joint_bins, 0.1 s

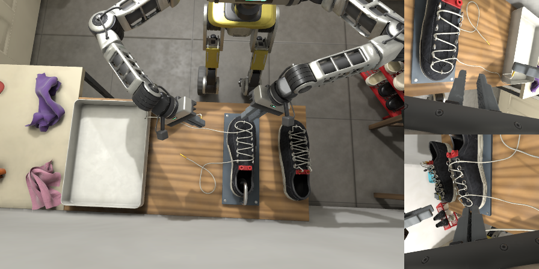R joints 88 55 -76 94 -61 67 28, 502 -152 1052, 15 69 -71, 19 -72 -66, 3. L joints 112 32 -98 103 -78 55 70, 475 0 1067, 29 -49 -82, -10 -87 49, 20. Torso joints 385. Base. Camera 687 -129 1866, -18 -2 -98, -5 100 -1

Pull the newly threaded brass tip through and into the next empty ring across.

114 124 132 126 136 114 112 0 127 116 127 123 122 125 139 47 128 128 128 128
